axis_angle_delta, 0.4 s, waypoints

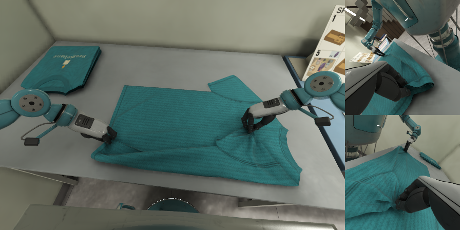R 427 -267 32, -18 2 -98, 17 99 -1, 0, tips 14 41 125, 21 46 124, 5 51 126. L 355 239 33, 6 -7 -100, 7 100 -7, 0, tips 16 -35 125, 22 -51 126, 4 -48 125. Base. Head 3 56. Camera 162 4 494, 56 3 -83, 5 -100 0

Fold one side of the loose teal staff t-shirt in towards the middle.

right rotation: -0.60 -0.66 0.46 0.1; thumb: 0.6 3.8 -2.0; index: -0.4 -2.2 -1.3; middle: 0.0 -1.5 -0.8
left position: -0.2 0.0 -0.9; thumb: 0.4 -3.9 -1.9; index: -0.4 2.7 -1.4; middle: 0.1 1.1 -0.6
base: 0.0 0.0 0.0
head: 0.2 -0.1
